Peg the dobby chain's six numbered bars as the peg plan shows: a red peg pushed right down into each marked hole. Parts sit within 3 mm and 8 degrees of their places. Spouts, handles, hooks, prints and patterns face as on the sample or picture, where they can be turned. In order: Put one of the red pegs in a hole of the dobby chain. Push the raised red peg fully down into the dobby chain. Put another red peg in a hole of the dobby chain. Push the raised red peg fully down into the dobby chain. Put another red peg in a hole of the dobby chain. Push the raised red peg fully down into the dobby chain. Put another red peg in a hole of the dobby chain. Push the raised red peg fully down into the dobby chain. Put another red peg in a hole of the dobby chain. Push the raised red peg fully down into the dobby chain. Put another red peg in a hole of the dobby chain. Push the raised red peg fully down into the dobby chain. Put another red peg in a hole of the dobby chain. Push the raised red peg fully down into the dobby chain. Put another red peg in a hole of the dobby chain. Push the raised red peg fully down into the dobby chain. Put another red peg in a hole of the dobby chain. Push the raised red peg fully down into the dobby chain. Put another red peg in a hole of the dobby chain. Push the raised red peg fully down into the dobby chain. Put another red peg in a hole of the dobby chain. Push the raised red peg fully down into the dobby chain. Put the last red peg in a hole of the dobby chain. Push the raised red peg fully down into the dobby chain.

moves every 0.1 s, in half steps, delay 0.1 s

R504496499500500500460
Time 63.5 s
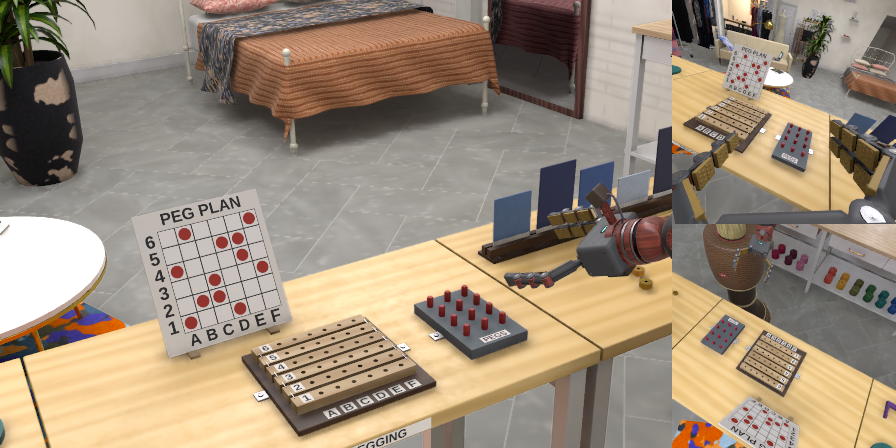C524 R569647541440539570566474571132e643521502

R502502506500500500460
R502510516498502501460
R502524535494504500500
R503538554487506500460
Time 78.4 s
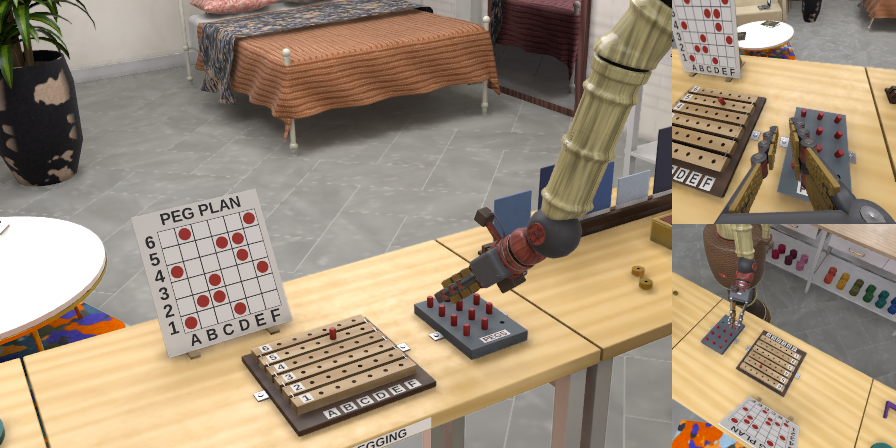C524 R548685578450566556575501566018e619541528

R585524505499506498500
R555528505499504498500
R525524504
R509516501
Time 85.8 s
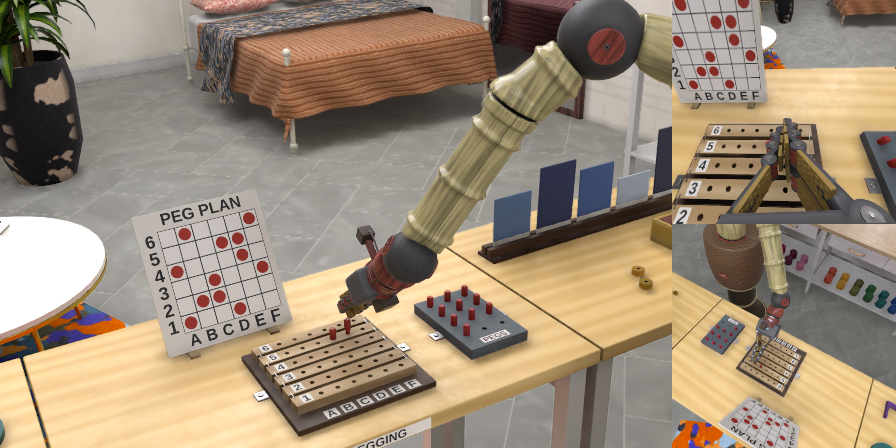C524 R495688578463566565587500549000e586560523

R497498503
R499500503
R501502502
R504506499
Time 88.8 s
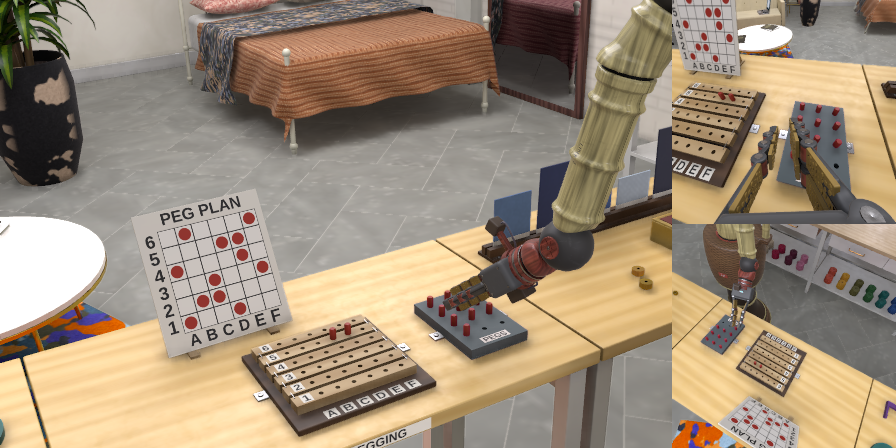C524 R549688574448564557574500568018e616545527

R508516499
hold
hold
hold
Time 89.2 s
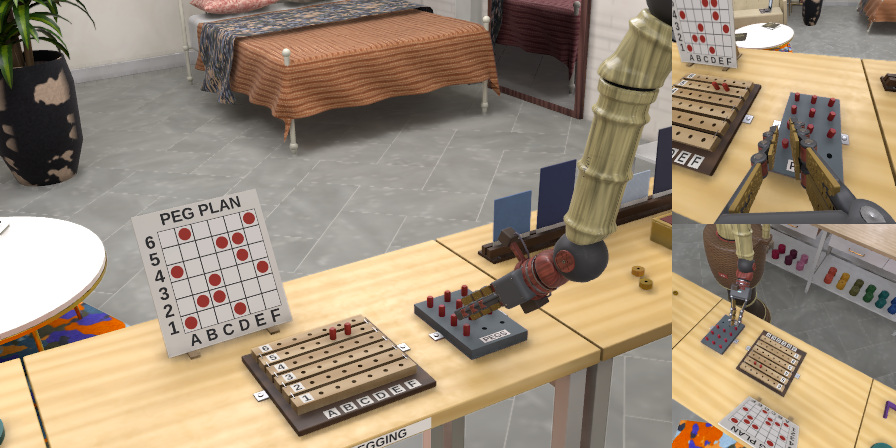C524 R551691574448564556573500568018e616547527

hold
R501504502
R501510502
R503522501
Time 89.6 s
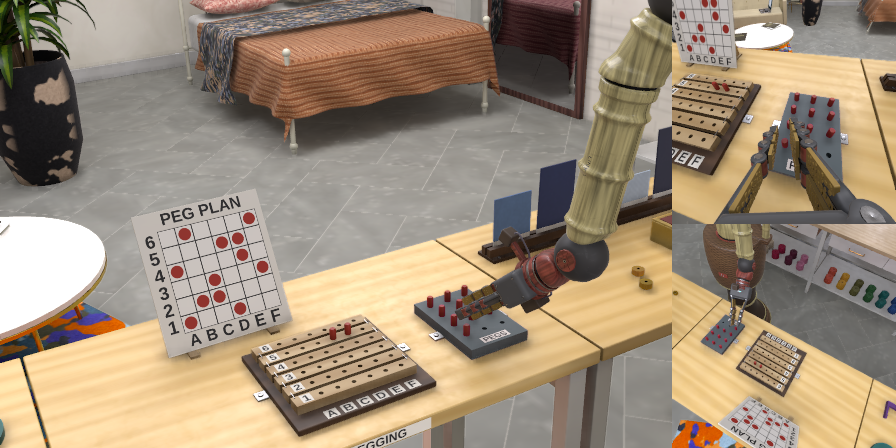C524 R551692574448564556573500568018e615548528

R504526499
R504524499
R504514499
R502504499
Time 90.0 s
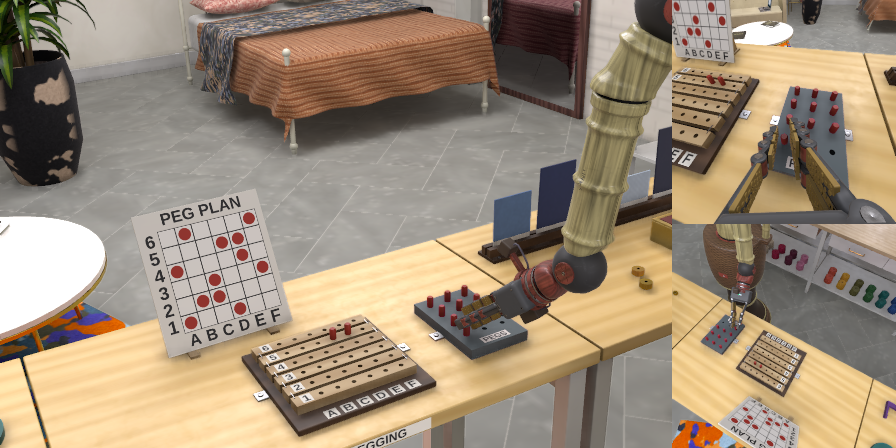C524 R551698574448564556573500568018e612552528

R502498499
hold
R503498501500500500482
hold
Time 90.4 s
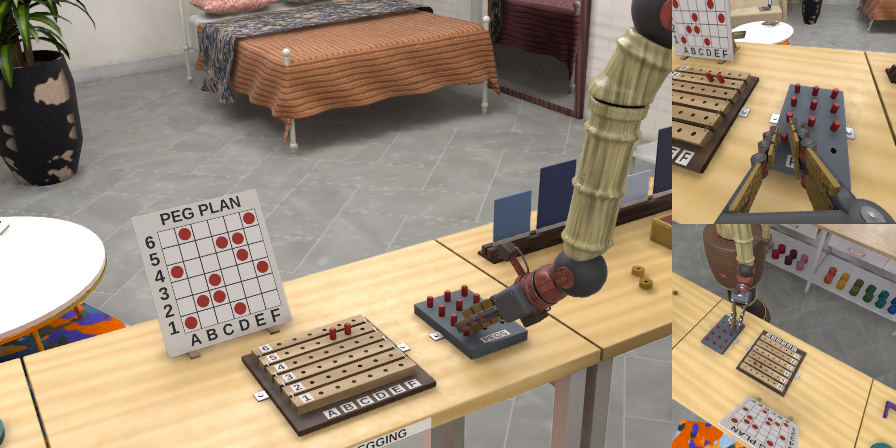C524 R551698574448564556573500568018e611552529

R502496499
hold
hold
hold
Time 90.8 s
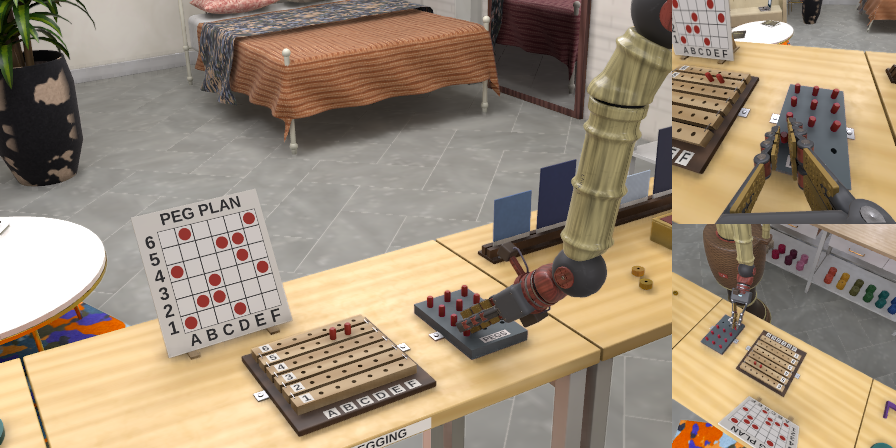C524 R551698574448564556573500568012e611552528

hold
hold
R504486501
R502470499
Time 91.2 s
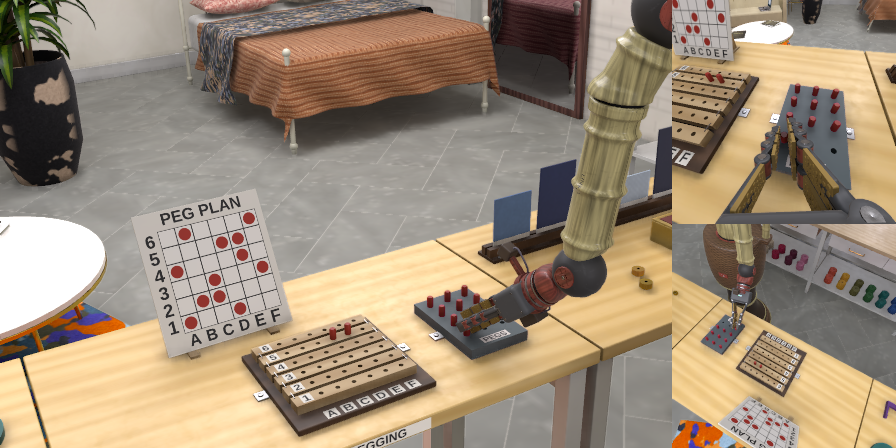C524 R551698574448564556573500568011e612552528

R497446499
R489430500500498500500
R464434500
R437452502500496500500
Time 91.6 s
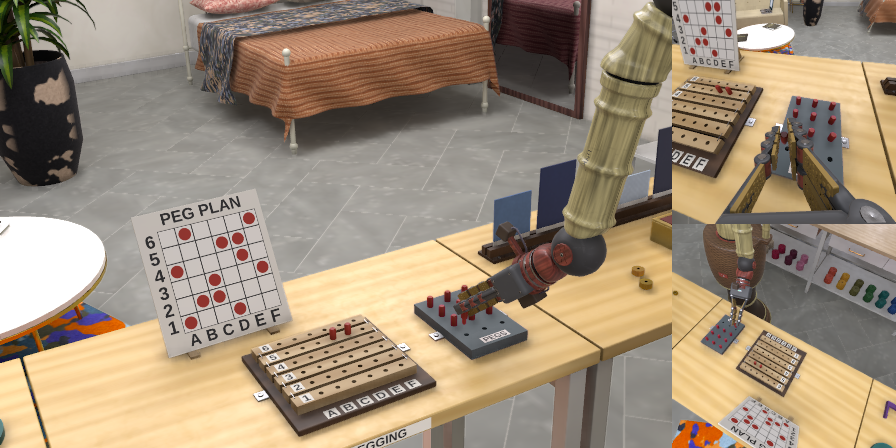C524 R548686574447564556573500569011e618543527

R409476501500496500500
R396490500500494500500
R391496499500492500500
R393494498501492502500
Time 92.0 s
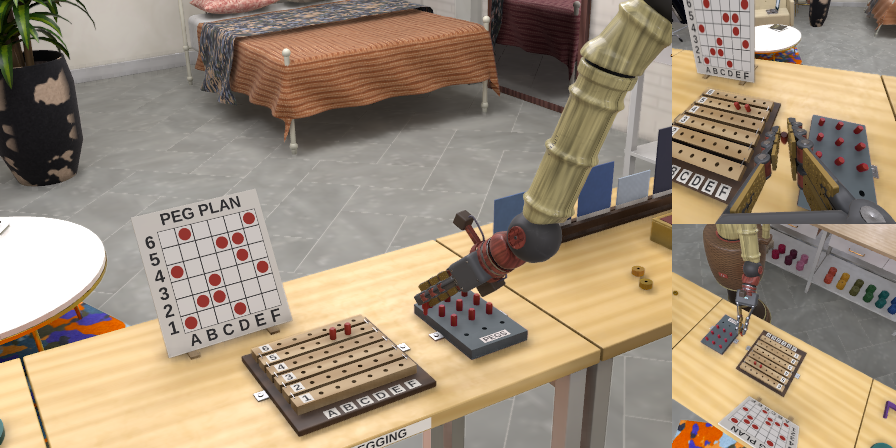C524 R529683574446565554571500571011e612544526

R396494500501492502500
R396494500501490502500
R392494501501490502500
R392494501499492503500
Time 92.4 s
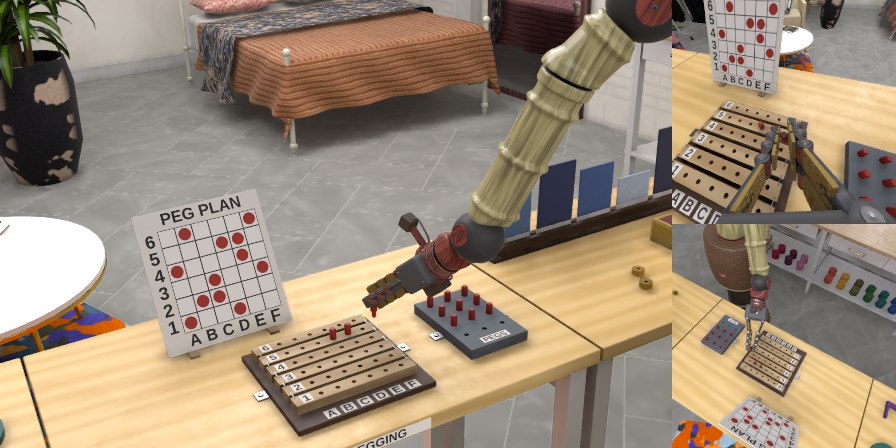C524 R503683575443564551566499575011e600551527

R391496499498492501500
R395498498500492500500
R402506499501494502500
R416518498501496502500
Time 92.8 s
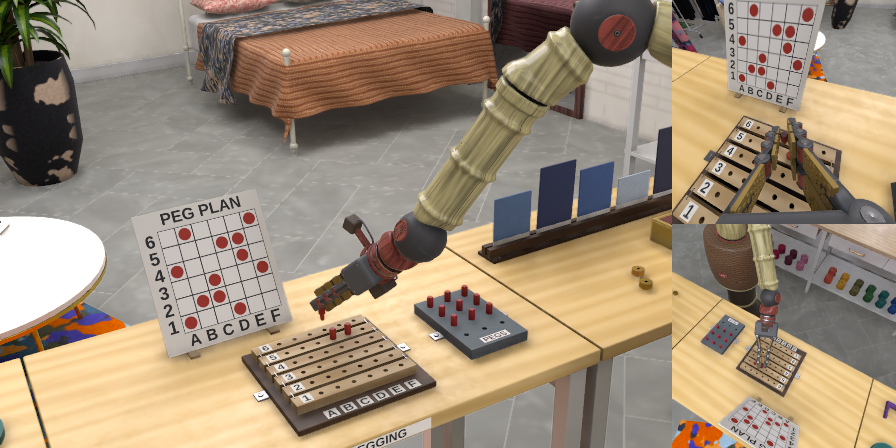C524 R482684575441565548563499578011e592557528

R449526499501496502500
R478524499
R498512501
hold
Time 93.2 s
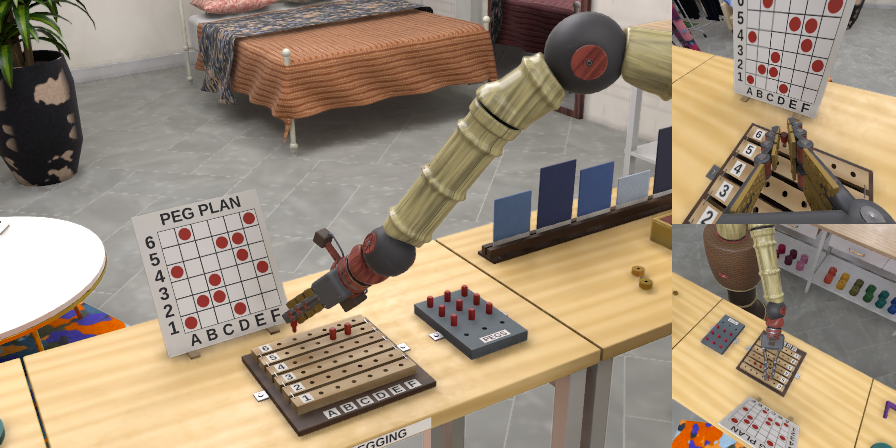C524 R472689575440564547561500579011e584566529

hold
hold
hold
hold
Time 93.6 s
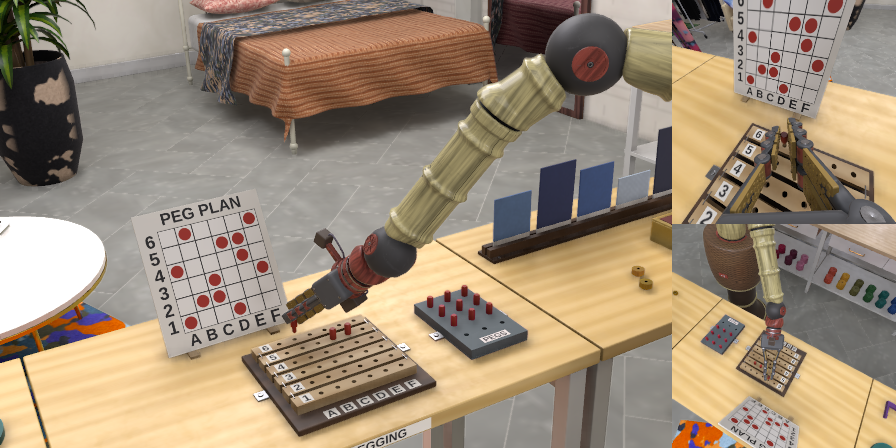C524 R472689575440564547561500579011e584567529

R503504501
R503510501
R502516499
R502516499
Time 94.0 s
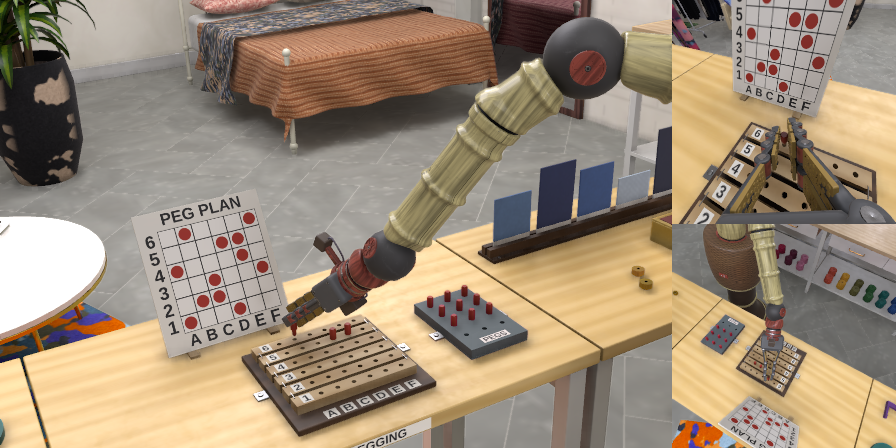C524 R472692575440564547561500579011e583569529

R506514498
R510510498
R512514498
R510514498
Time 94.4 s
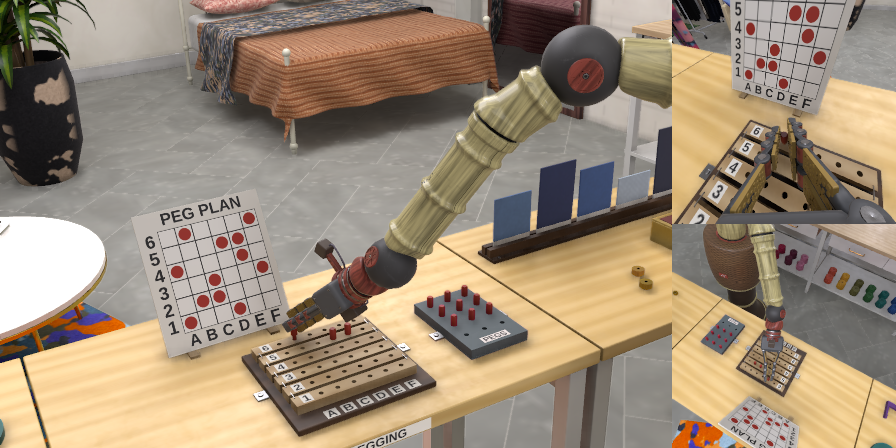C524 R472694575439564547561500579011e583570529

R510512498
hold
hold
R506506500
R504500501499500496510
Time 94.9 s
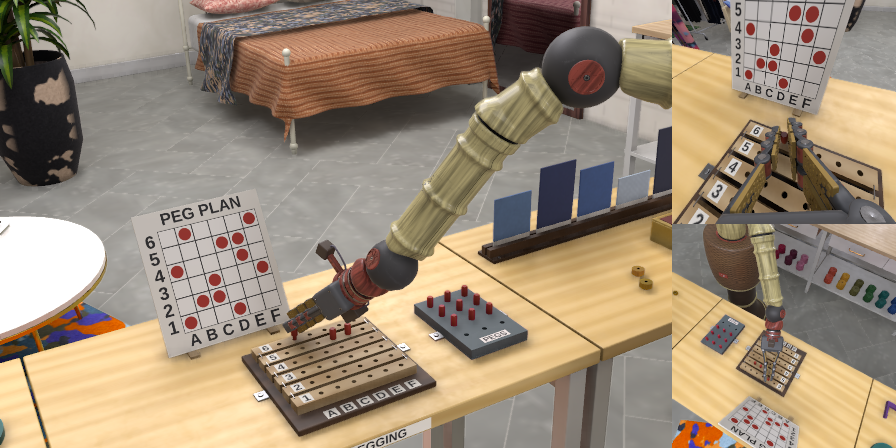C524 R472694575439563547561500579011e583571529

R504498501499500498507
hold
R504498501
hold
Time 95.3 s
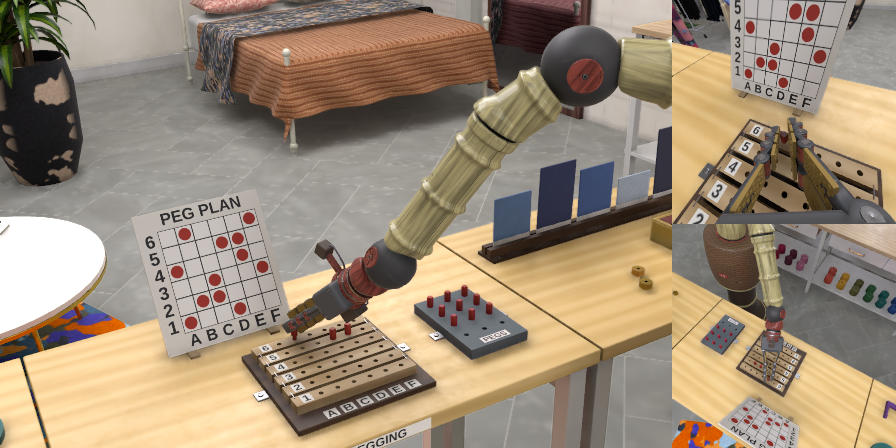C524 R472695575440564547561500579018e583571529

hold
R504492499
R504484499
R504474499500500500482
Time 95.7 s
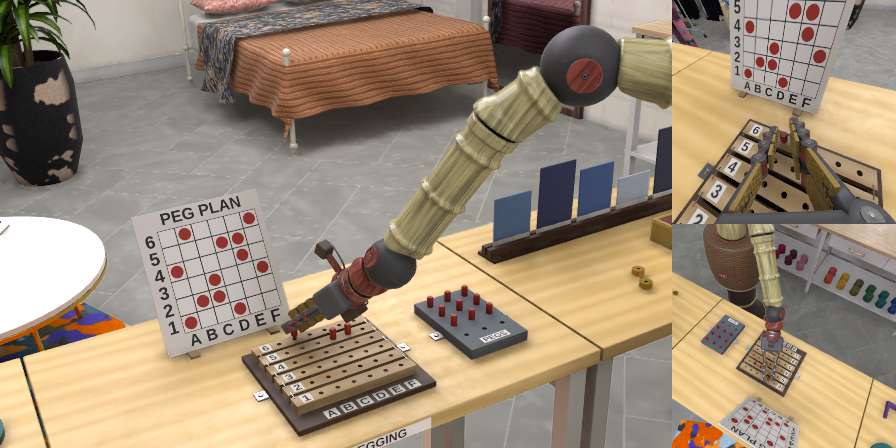C524 R472694575440564547561500579018e583570529

R504468499
R502470499
R500478500
R498488501
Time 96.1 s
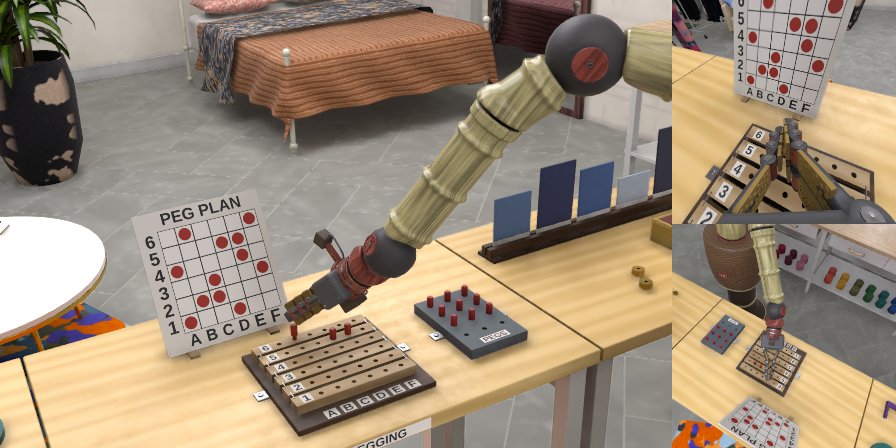C524 R472688575439564547561500579000e584566529

R496494501
R494496502
R494498502
R498500501
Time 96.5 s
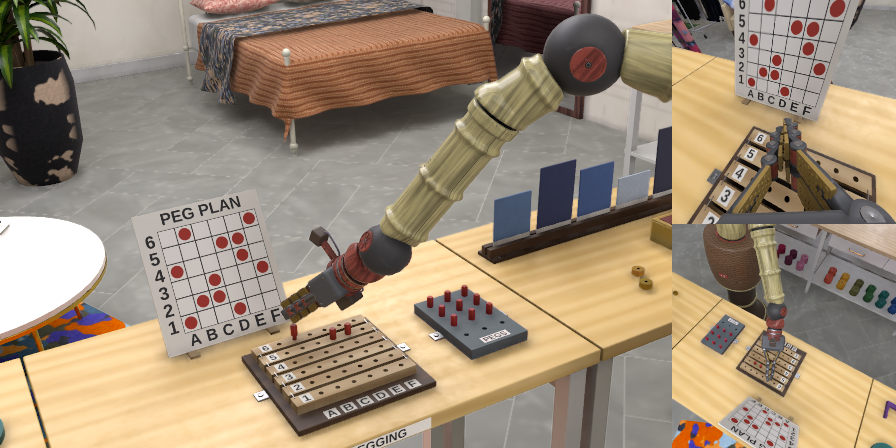C524 R470689575440564547561499579000e583567529

R502502499
R504506499
R508516499
R510528498
